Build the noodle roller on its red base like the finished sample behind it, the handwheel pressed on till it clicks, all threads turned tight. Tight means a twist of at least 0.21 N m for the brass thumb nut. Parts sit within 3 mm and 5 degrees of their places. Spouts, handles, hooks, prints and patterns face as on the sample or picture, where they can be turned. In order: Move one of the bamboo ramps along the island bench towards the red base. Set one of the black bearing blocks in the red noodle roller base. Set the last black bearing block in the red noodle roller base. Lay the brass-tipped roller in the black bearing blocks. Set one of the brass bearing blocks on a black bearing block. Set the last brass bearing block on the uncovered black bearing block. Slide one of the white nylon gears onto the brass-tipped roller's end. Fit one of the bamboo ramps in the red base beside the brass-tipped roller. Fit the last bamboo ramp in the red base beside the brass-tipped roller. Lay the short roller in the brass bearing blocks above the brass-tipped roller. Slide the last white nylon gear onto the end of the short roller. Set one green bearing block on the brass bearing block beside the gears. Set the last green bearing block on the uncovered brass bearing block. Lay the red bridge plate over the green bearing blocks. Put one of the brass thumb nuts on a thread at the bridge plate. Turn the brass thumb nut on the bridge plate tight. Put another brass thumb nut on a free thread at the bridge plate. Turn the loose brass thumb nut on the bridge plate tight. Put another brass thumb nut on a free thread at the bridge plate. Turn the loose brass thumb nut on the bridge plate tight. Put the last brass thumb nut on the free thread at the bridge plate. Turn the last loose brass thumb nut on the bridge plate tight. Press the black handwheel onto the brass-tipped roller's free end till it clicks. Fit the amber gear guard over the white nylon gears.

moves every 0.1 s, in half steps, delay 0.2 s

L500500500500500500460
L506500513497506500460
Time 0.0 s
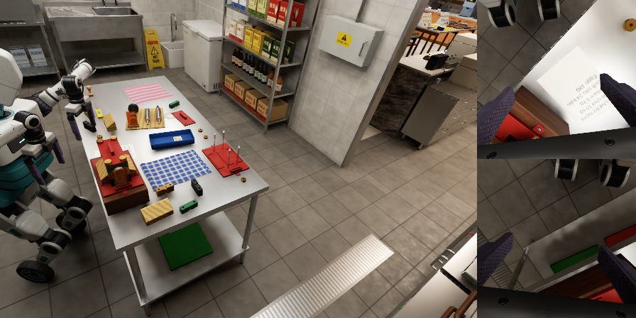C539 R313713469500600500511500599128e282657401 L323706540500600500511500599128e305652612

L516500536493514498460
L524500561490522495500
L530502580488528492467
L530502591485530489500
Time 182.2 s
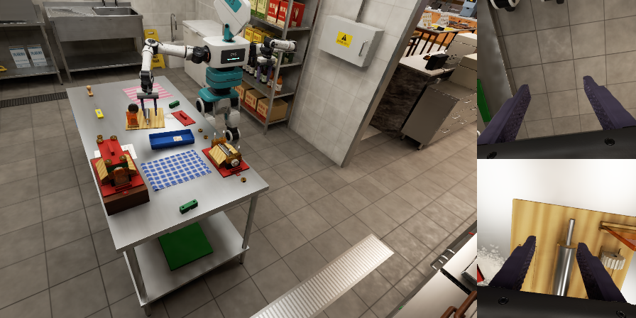C539 R375733641499600500403499475061e370645714 L564687711500600500586500552080e615638762

B474500500
B489500500
hold
hold
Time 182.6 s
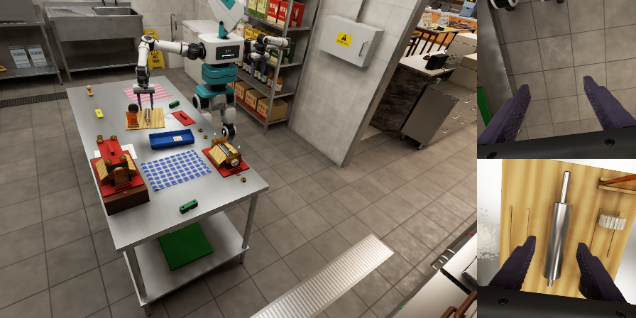C539 R368732653500600499403500475061e363645725 L557687722500600500586500552080e609638773

hold
hold
hold
hold
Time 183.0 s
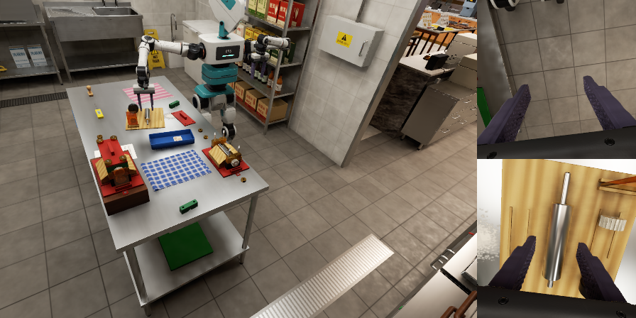C539 R369733652499600500403499475061e363645724 L558687721500600500586500552080e609638773

R495518507
R493538514
R495550512
R497554505
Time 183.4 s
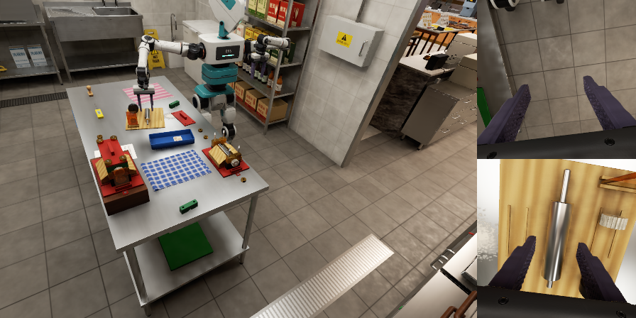C539 R368737654499600500403499475061e363645725 L558687721500600500586500552080e609638773

R498546501
R500532500
R502516499
hold
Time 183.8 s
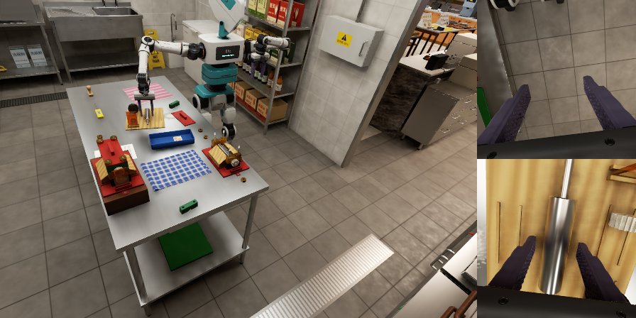C539 R368746654500600500403500475061e364647722 L557687721500600500586500552080e609638773

hold
R500500500500500500460
R500500500500500500460
R500500500500500500460
hold
R500500500500500500460
R500500500500500500463
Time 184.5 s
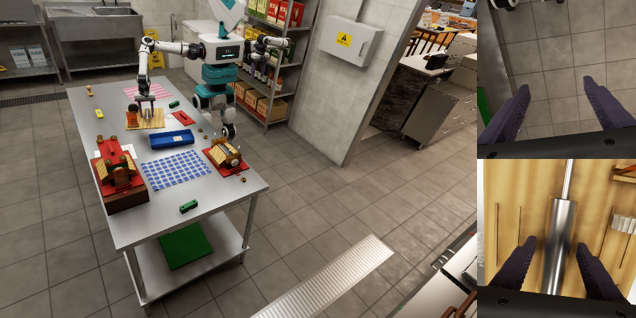C539 R368747654499600500403499475047e364647722 L558687721500600500586500552080e609638773

hold
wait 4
R506476498
R517450493
R542430479499496498500
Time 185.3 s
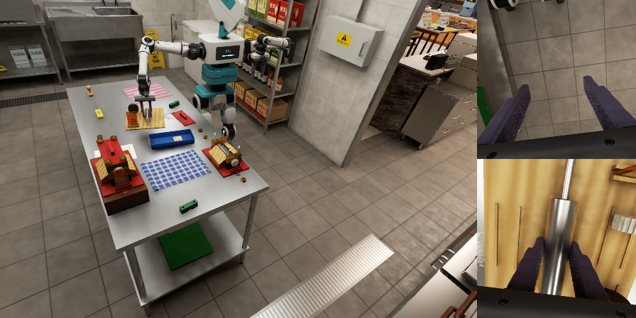C539 R368746654500600501403500475037e364647722 L557687721500600500586500552080e609638773

R567420467499494498500e502508487
R580424461497494500500e504516478
R582430460497494500500
R585438463499494498500
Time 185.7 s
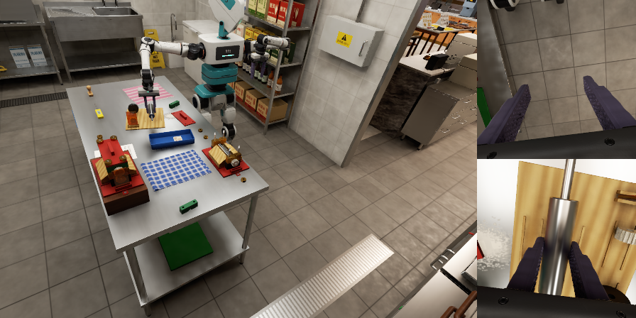C539 R381732648500600500404500472037e364648720 L557687721500600500586500552080e609638773

R585440460499494498500
R586444459499492498500
R589446459499492498500
R590450460499494498500
